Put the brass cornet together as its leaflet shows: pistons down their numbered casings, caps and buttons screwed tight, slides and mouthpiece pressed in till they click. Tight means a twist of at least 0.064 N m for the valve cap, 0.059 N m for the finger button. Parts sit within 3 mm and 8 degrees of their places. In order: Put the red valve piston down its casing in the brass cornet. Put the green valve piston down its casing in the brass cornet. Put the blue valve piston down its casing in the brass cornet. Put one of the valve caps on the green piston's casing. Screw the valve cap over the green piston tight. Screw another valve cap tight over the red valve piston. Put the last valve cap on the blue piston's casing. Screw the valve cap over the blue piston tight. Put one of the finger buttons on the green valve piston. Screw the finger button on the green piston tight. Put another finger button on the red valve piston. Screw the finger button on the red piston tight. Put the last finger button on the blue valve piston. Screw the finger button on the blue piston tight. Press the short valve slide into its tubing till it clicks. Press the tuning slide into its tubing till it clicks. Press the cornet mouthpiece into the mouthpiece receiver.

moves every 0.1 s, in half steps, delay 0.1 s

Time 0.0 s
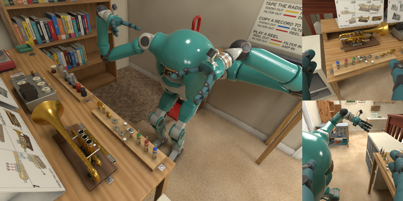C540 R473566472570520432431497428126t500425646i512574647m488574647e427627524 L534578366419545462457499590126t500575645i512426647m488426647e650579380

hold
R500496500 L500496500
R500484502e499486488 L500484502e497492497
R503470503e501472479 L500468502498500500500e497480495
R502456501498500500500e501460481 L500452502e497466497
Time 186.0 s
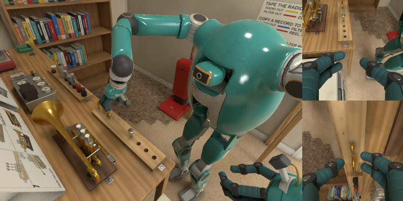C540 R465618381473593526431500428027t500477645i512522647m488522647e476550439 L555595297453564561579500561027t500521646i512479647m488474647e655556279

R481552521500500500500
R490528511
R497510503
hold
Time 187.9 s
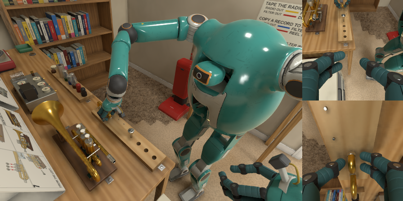C540 R459639387472593524431498427023t500480645i512520647m488519647e476561444 L555595297453564561579500561027t500521646i512479647m488474647e655556279

Rt500504500i500495500m500495500
Rt500504500i500495500m500495500
Rt500504500i500495500m500495500
Rt500504500i500495500m500495500
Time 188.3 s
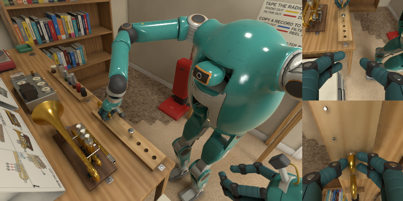C540 R459639387472593524431498427013t500484645i512514647m488514647e476561444 L555595297453564561579500561027t500521646i512479647m488474647e655556279

Rt500504500i500495500m500495500
Rt500499500i500499500m500497500
Rt500507497i500494497m500494497
Rt500515492i500488494m500489494
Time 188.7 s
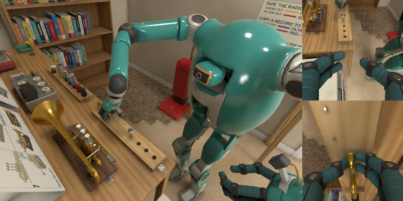C540 R459639387472593524431498427008t500486646i512512647m488511647e476561444 L555595297453564561579500561027t500521646i512479647m488474647e655556279

R500496502t500521489i500484492m500484492
R500474500t500514493i500489495m500490495
R502452500498502499500t500514494i500488495m500489495
R505450495485508498500t500516492i500486494m500487494
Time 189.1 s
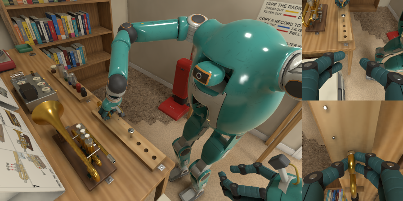C540 R458637387472593524431498427004t500489644i512511646m488509646e476561444 L555595297453564561579500561027t500521646i512479647m488474647e655556279

R507460488472516497500t500517491i500485493m500487494
R509474485462522497500t500512495i500489496m500491497
R508482482454524497500t500511495
R508484482450524496500t500512494i500489495m500491496
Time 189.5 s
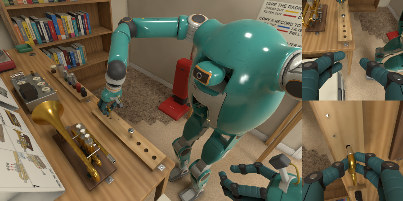C540 R460629384475596510424487436003t500489644i512510646m488508646e475557452 L555595297453564561579500561027t500521646i512479647m488474647e655556279

R510484481450526496500t500511495i500489495e506504566
R512486481451526496500
R512488481451524496500m500492496
R510494481451524496500
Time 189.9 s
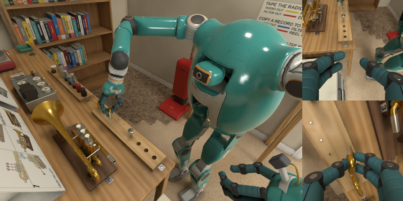C540 R462625379477595479413470460003t500489644i512510646m488508646e476559466 L555595297453564561579500561027t500521646i512479647m488474647e655556279

R507496480452526498500
R509500479454530499500
R512502481456534499500t500513494i500488495m500490496
R510504481459536500500t500512494i500489495m500491496
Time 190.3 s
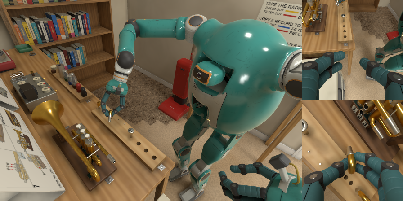C540 R464624374472583452407464490003t500489644i512510646m488508646e479565477 L555595297453564561579500561027t500521646i512479647m488474647e655556279

R509506479459538500500
R511510477459538500500
R511512477459538502500t500514493i500487494m500489495
R509512477459538502500t500516492i500485493m500488494
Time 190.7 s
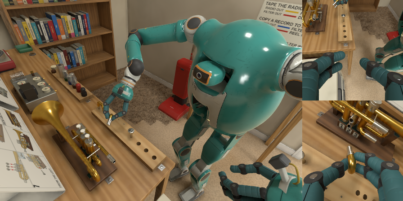C540 R466625369456565438410469531003t500489644i512510646m488508646e486585480 L555595297453564561579500561027t500521646i512479647m488474647e655556279

R509512477459538502500t500517492m500487494e545600482
R507510480459538502500e552598477
R507510480459538502500
R507510478461536502500e578604464
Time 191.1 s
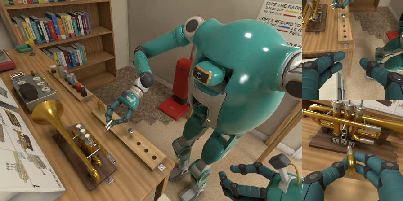C540 R467626365440548436422481559002t500489644i512510646m488508645e493601477 L555595297453564561579500561027t500521646i512479647m488474647e655556279

R504512474469530502500e590600455
R498516466482518501500e570572451
R492516459t500515493i500486494m500489495e534534454
R493512471t500513494i500488495m500491496
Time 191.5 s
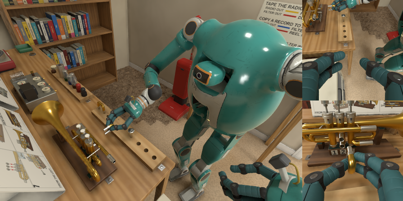C540 R467628359427534441437497577002t500489644i512510646m488508645e509620468 L555595297453564561579500561027t500521646i512479647m488474647e655556279

Rt500511495i500489495m500492497
hold
hold
hold
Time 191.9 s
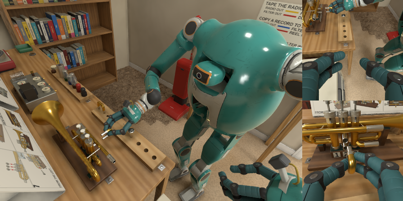C540 R466630356426534442437497578003t500489644i512510646m488508646e510622464 L555595297453564561579500561027t500521646i512479647m488474647e655556279

R496500491503500505500
R494500483507502511500
R493500481507504513500
R493500481507504513500
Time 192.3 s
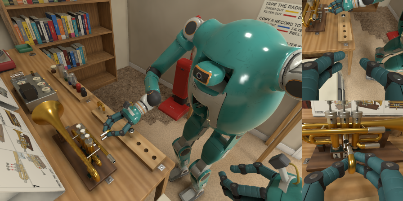C540 R465630354425533443438492578003t500489644i512510646m488508646e510622462 L555595297453564561579500561027t500521646i512479647m488474647e655556279

R492498484
R489498488
R490500492
R494500491
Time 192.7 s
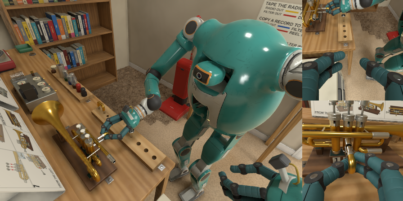C540 R463630351422530445440486579003t500489644i512510646m488508646e510622457 L555595297453564561579500561027t500521646i512479647m488474647e655556279

R494498493
R494500493
hold
hold
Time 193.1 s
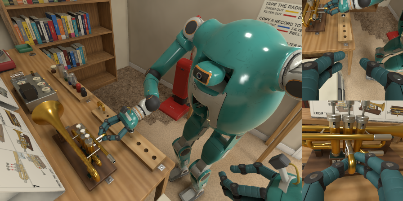C540 R462630349422530445440487578003t500489644i512510646m488508646e510622456 L555595297453564561579500561027t500521646i512479647m488474647e655556279

hold
R495500495
R489500488e489492490
R486498485
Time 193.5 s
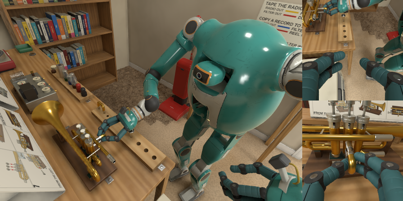C540 R461630348422530445440487578003t500489644i512510646m488508646e509622455 L555595297453564561579500561027t500521646i512479647m488474647e655556279

R486500487
R489500488
R487500489t500512495i500487495m500490496
R484500485t500514494i500486494m500489495
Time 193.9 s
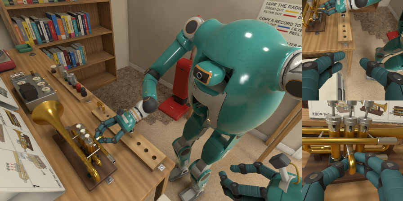C540 R459630346422530445439487578003t500490644i512510646m488508646e508620453 L555595297453564561579500561027t500521646i512479647m488474647e655556279

R482500484t500516492m500486494
R482500484t500517491i500485493
hold
R482498486t500516492
R484498485
R490498492
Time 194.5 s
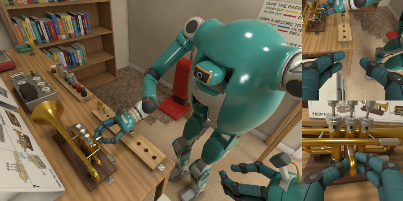C540 R459630346422531445439487578002t500491643i512512645m488509646e508620452 L555595297453564561579500561027t500521646i512479647m488474647e655556279

R496498499
R498498499
hold
hold
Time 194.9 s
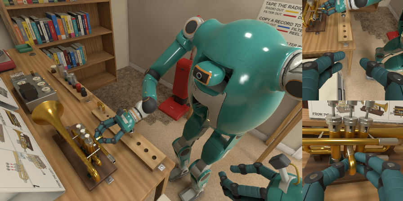C540 R459630346422530445439487578002t500490643i512511645m488508646e508621452 L555595297453564561579500561027t500521646i512479647m488474647e655556279

Rt500509496i500492497m500493497
R498500499t500501500i500500501m500499500
Rt500498500i500502500m500502500
R500498502t500497500i500503500m500503500
R509498510t500496500i500504500m500504500e499500511
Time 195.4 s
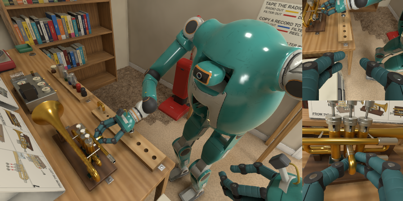C540 R459630346422530445439487578007t500488644i512513646m488510646e508621453 L555595297453564561579500561027t500521646i512479647m488474647e655556279

R520500522t500491500i500508500m500510500e502504524
R531500542498498500500t500480501i500517501m500518501e511508543
R534498560t500470500i500524501m500525501e516510564
R522490579492494502500t500474500i500523500m500524500
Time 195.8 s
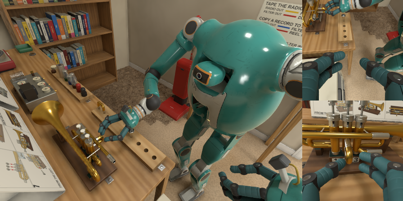C540 R464629353423530444439487578031t500475645i512523646m488522647e509622458 L555595297453564561579500561027t500521646i512479647m488474647e655556279

R509488595488490501500t500486500i500516500e537504614
R505486600484488502500e557502622
R503486602484488504500m500504500e565496620
R501488601484488504500e578490612
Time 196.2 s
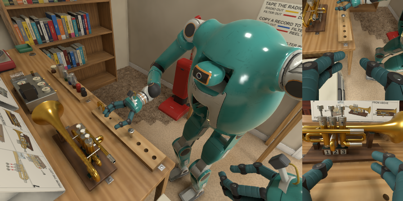C540 R466626373426523436434493574069t500455645i512542647m488542647e517622480 L555595297453564561579500561027t500521646i512479647m488474647e655556279

R498494599482488502500e589490599
R488502600483490506500e599494580
R479520596484492508500e600502553
R468528584484496510500
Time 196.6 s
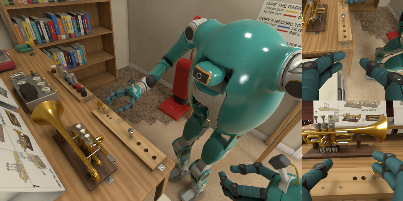C540 R464626394431513428428499569070t500455645i512543647m488543647e534620502 L555595297453564561579500561027t500521646i512479647m488474647e655556279

R464536569486500512500
R468538551490500511500
R476530537494500508500
R486516520
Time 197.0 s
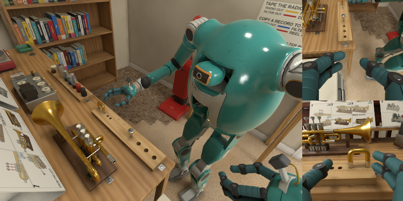C540 R457633408432501427427499568070t500455645i512543647m488543647e550623503 L555595297453564561579500561027t500521646i512479647m488474647e655556279

R495506505498502500500
hold
hold
R486506485498500500500
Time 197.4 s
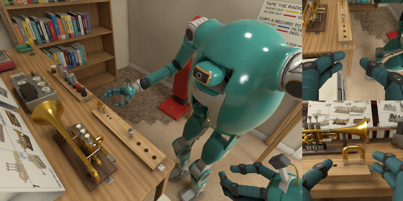C540 R456634410431500427427500569070t500455645i512543647m488543647e552625501 L555595297453564561579500561027t500521646i512479647m488474647e655556279

R472512472498500499500
R465510466
R465506466
R472504470
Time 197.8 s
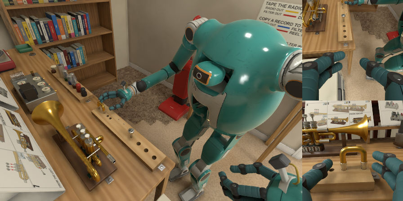C540 R449636403431499427427501569070t500455645i512543647m488543647e545628495 L555595297453564561579500561027t500521646i512479647m488474647e655556279

R481500480
R489500490
R497500497
hold
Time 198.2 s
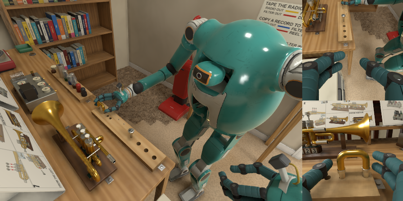C540 R447636400431499427427501569070t500455645i512543647m488543647e542628492 L555595297453564561579500561027t500521646i512479647m488474647e655556279

hold
Rt500505500i500496500m500496500
Ri500495500m500495500
Rt500505500
Rt500505500i500495500m500495500
Rt500505500i500495500m500495500
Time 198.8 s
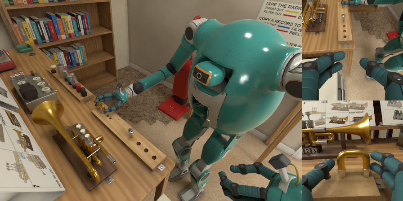C540 R447636400431500427427501569062t500460645i512539647m488539647e542628492 L555595297453564561579500561027t500521646i512479647m488474647e655556279

Rt500505500i500495500m500495500
Rt500505500i500495500m500500499
Rt500505500i500499500m500501500
Rt500508499i500494499m500493499
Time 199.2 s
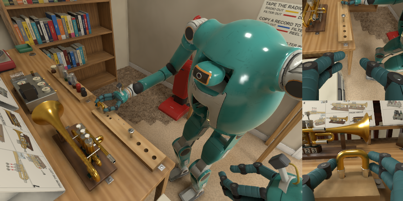C540 R447636400431500427427501569054t500465645i512535647m488537647e542628492 L555595297453564561579500561027t500521646i512479647m488474647e655556279

Rt500516496i500486497m500484497
R500496500t500523493i500480495m500478495
R500476500
R498456499498500499500t500524493i500480496m500479496
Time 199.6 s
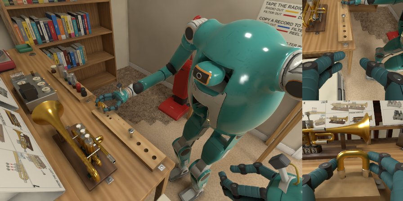C540 R447635400431500428428501569050t500467645i512533646m488535646e542628493 L555595297453564561579500561027t500521646i512479647m488474647e655556279

R496456493489500490500
R492468485478500479500
R489480480469500469500
R485488475466502463500
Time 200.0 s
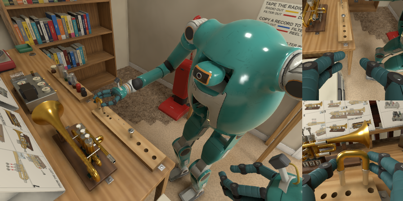C540 R446627398431499427428517568050t500467645i512533646m488535646e537625495 L555595297453564561579500561027t500521646i512479647m488474647e655556279

R485492475464502462500e490512469
R487492474462500462500e494514467
R487492474464500462500e492512469
R485492473464500462500e492512467
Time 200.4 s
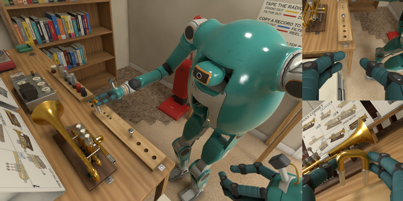C540 R442625392431499428441558556050t500467645i512533646m488535646e534628488 L555595297453564561579500561027t500521646i512479647m488474647e655556279

R485492475464500462500
R485492475464502462500
R487494474464502462500e503516456
R487492472464500462500e502516452
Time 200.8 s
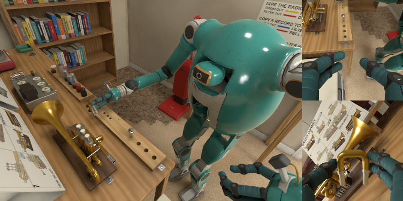C540 R439624387430500428459582539050t500467645i512533646m488535646e533629483 L555595297453564561579500561027t500521646i512479647m488474647e655556279

R487494474464500462500e504514451
R487494474464500462500e506514449
R488496478464502462500e511514446
R486500477464502464500e509512444
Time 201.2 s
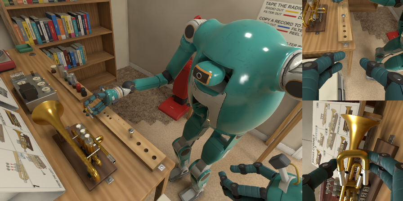C540 R436623381430500428489599511050t500467645i512533646m488535646e535633469 L555595297453564561579500561027t500521646i512479647m488474647e655556279

R475508459478500477500e488504443
R466522440491500490500e466494447
R467524442e461488458
R475522457e468488471
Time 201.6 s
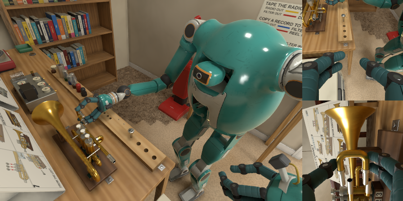C540 R431625372430500428500600500050t500467645i512533646m488535646e531633461 L555595297453564561579500561027t500521646i512479647m488474647e655556279

R486514479e482494484
Re497498495
hold
hold
